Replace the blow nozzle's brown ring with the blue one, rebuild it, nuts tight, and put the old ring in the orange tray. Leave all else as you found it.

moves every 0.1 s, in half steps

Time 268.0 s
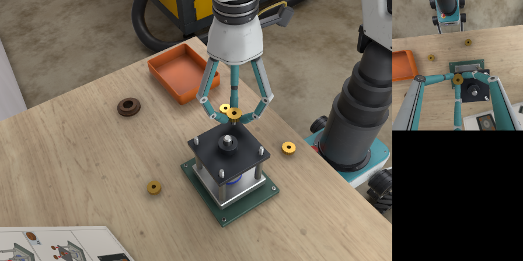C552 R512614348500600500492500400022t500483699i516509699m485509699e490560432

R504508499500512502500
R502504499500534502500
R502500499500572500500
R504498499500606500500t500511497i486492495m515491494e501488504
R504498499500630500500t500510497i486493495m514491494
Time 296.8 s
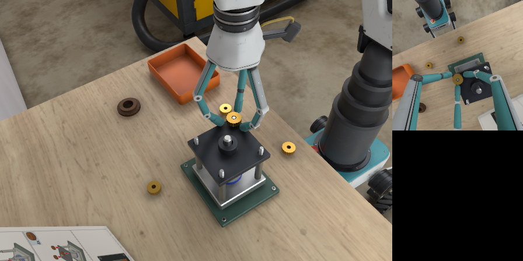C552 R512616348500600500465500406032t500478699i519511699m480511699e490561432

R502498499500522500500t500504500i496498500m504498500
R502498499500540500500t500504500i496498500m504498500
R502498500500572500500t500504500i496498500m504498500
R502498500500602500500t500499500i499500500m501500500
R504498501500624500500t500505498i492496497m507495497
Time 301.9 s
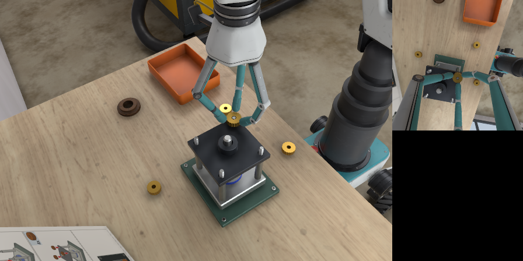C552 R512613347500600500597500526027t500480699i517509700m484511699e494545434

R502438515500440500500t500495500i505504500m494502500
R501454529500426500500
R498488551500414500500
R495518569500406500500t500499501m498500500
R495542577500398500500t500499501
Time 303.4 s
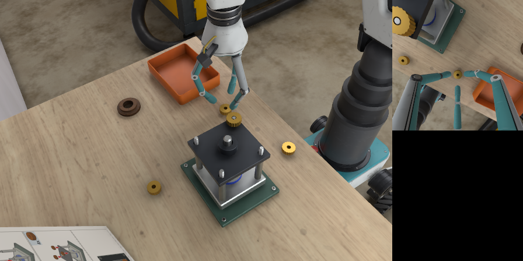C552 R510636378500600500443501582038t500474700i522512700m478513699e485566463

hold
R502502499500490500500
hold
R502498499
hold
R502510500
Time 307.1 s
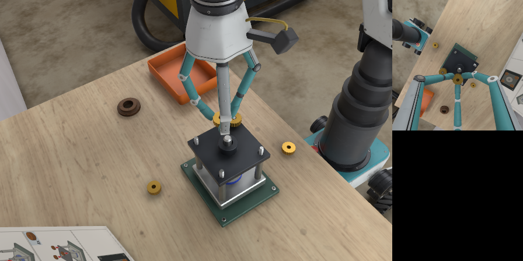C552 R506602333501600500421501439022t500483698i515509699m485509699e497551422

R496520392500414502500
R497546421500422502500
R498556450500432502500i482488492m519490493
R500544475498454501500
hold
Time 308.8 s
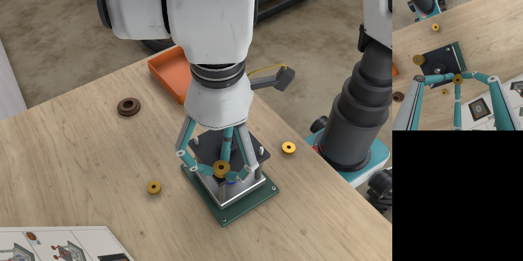C552 R506614320501600500470500405022t500483698i514509699m485509699e503558408

R502510500502504500500
R504506499502522500500
R502502499500554502500
R502500499500590502500
R502498500500620500500
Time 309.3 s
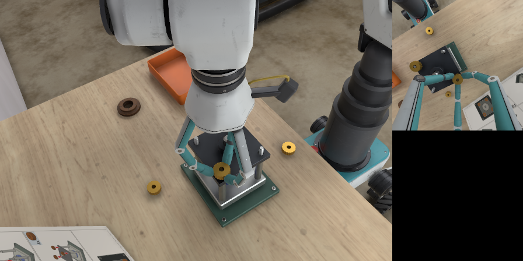C552 R506615320500600500449500414022t500483698i515509699m485509699e503558408

R502498500500636500500
R502500500500642500500
R502500500500646500500
R502500500500646500500
R502500500500646500500
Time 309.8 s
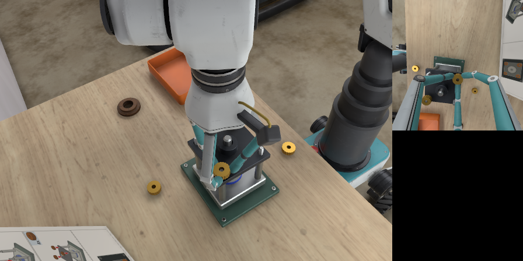C552 R506615320500600500400500495022t500483699i515509699m485509699e503558408

R502498500500646500500
R502498500500646500500
R502500500500646500500e502488500
R502500500502648500500
R502498500502648500500
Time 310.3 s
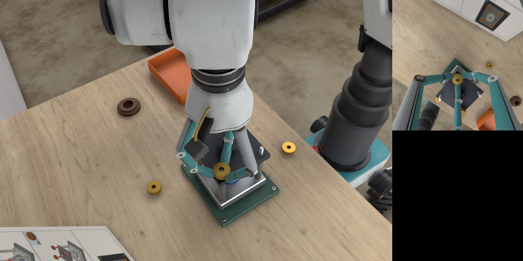C552 R506616320500600500444500583022t500483699i515508699m485509698e503556409

R502498500500646500500
R504498501500646502500
R504500501500646502500
R502500500500646500500
R502498499500646500500
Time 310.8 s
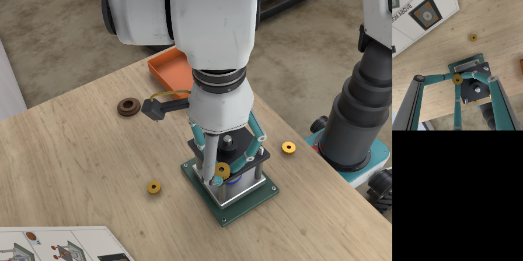C552 R506616320500600500541500591022t500483699i515508698m485509698e503554409

R502498500500646500500
R502498499502648500500
R504498501500648500500
R502500500500646500500
R502498500500646500500
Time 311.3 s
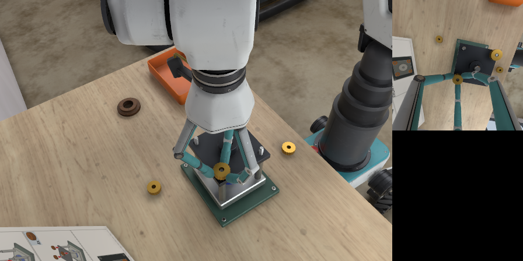C552 R505616320500600500599500512022t500483699i515509699m485509699e504553409

R502498499500646500500
R502498499502646500500
R502498499500646500500
R502498500500646500500
R504498501500648500500t500513496i481491493m517488493
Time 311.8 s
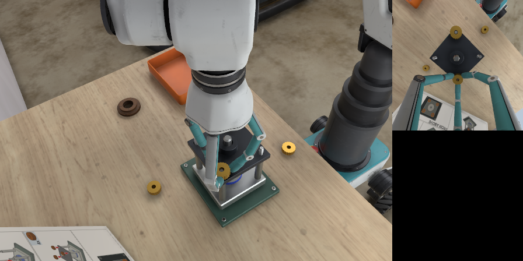C552 R505616320500600500562500421022t500483699i515508699m485509699e504551409

R502498500500622500500
R502498499500578500500
R502498499500538500500
hold
hold
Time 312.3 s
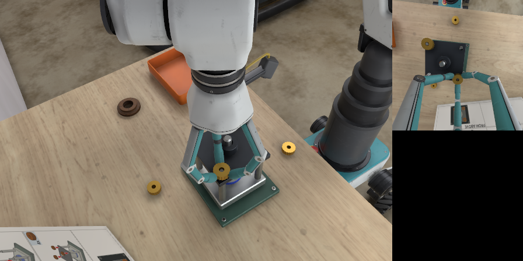C552 R506616320500600500512500401022t500483699i515509699m485509699e505550409

hold
hold
R502498500500494500500t500510497i485493495m513492495
R502498500500482500500t500503499i495498498m505497498
R502498500500440500500t500499500i501500500m499500500
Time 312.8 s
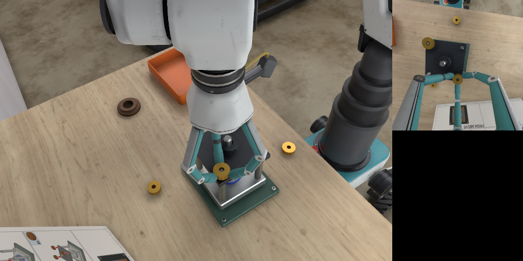C552 R506616320500600500517500402023t500482699i515510699m484509699e505550409

R502498499500396500500t500499500i501500500m499501500
R502498499500364500500t500498500i502500500m499501500
R504500499500348500500t500498500i502500500m499502500
R504498499500342500500t500497500i502500500m498502500
R504498501500342502500i502501500
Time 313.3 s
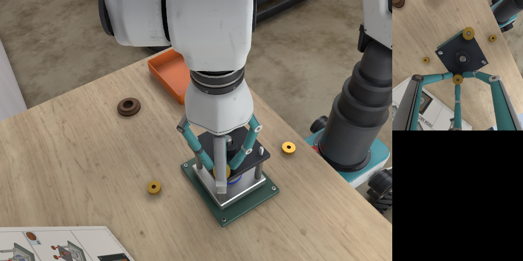C552 R505616320501600500591500458030t500479699i519511699m482511699e504552409

R504498501500342502500t500498500i502501500m498501500
R504498501500340502500t500498500i502501500m498501500
R504498501500340500500
R502498499500340500500t500499501m499501501
R502498499500340500500
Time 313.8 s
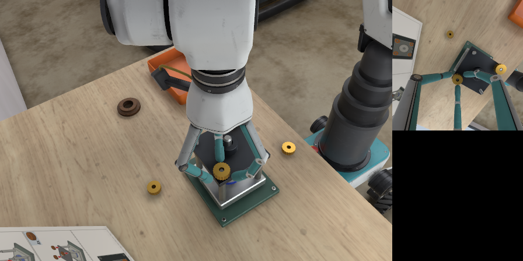C552 R505616320500600500578500563035t500476699i521512699m479512699e503554409

R502498499500340500500
R504498499500340500500
R504498501500342500500
R504500501500342500500
R502498500500340500500
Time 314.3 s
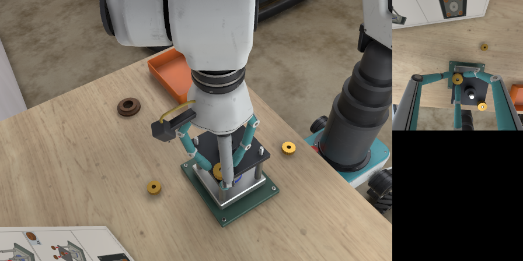C552 R506616320500600500478500598035t500476700i521512699m479512700e503556408

R502498499500340500500
R502498499500340500500
R504498499498340500500
R504498501498340500500
R502498500500340500500
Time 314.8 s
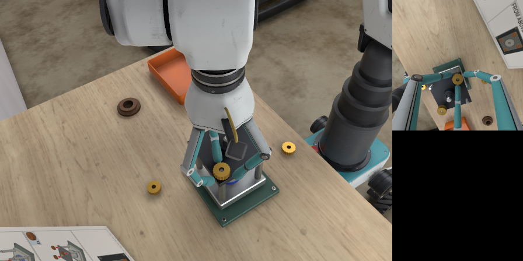C552 R506616320500600500403500522035t500476700i521512699m479512700e503557408

R502498500500342500500
R502498499500342500500
R504498499500340500500
R504498499500340500500
R504498499500348500500
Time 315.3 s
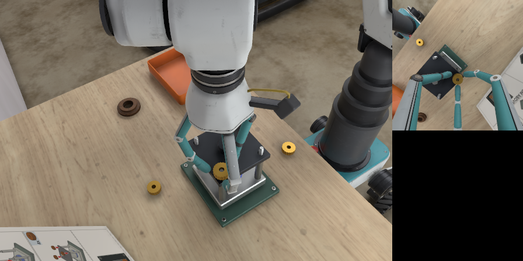C552 R506616320500600500437500422035t500476700i521512699m479512700e503559408

R502498499500390500500
R502498500500438500500
hold
hold
hold
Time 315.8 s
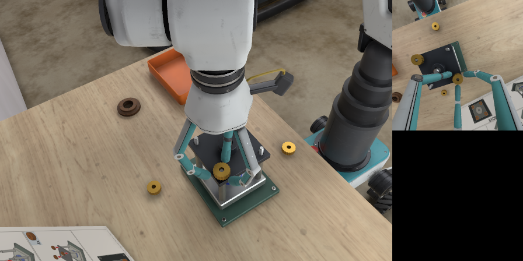C552 R505616320500600500470500405035t500476700i521512699m479512700e503559408

hold
R502498499500504500500t500506500i496498501m505497500
R502498499500510502500
R504498499500524502500t500506500i496498500m505497500
R504498499500540500500t500501500i495497500m504497500
R504498499500574500500t500506498i493496498m506496498
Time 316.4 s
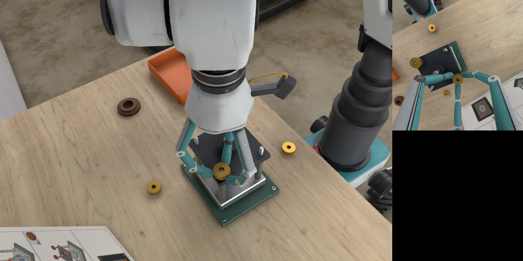C552 R505616320500600500460500409025t500481700i517510700m484510700e503559408

R502498499500606500500t500512496i486492495m514491495
R504498501500628500500t500518494i479489491m521487491
R504498501500640500500t500517494m520487491
R502498499500644500500t500511496i486493495m513491494e502492500
R502498499500644500500
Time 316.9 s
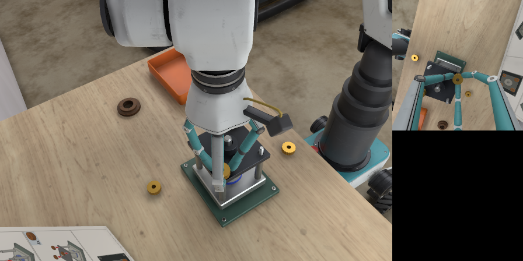C552 R506616320500600500405500470022t500483699i516508699m486509699e503558408

R502498499500644500500m513490495
R502498500500644500500
R502498500500644500500
R502498500500646500500
R502498499500646500500
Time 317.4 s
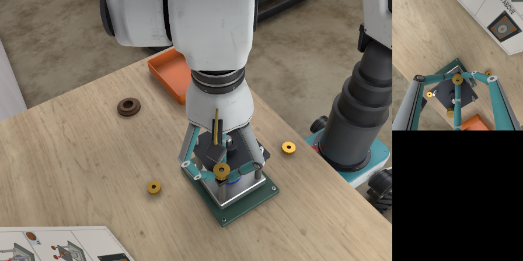C552 R506616320500600500424501565022t500482699i515509699m485509699e503557409

R502498499502646500500
R502498499502644500500
R502498500502644500500
R504498501500644502500
R504498501500644502500
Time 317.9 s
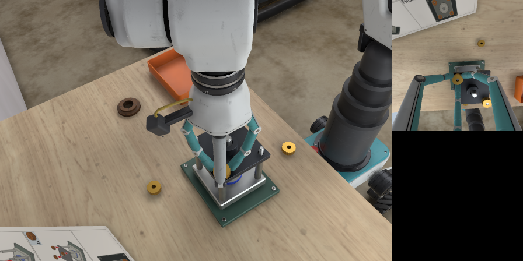C552 R506616320500600500514500599022t500483699i515509699m485509699e503556408

R504498501500644500500
R502498500500646500500
R502498500500646500500
R502498499500646500500
R502498499500644500500
